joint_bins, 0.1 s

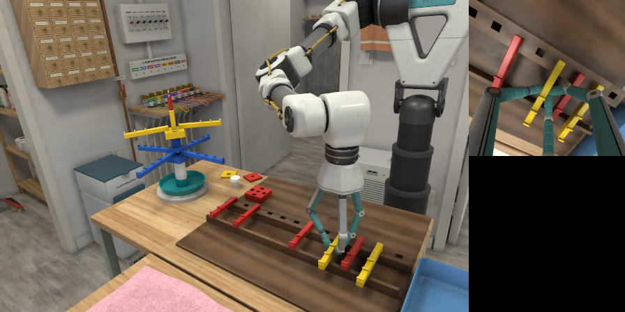R joints 62 19 -68 68 -119 90 134, 591 -29 890, 0 0 -100, 0 100 0, 5, tips 0 -13 198, 5 5 197, -3 5 197. Torso joints 475. Base. Camera 1140 169 1339, -71 -59 -38, -61 79 -7

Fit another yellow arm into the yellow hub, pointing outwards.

128 128 128 128 128 128 128 42 128 128 128 129 127 128 128 127 128 128 128 128 128
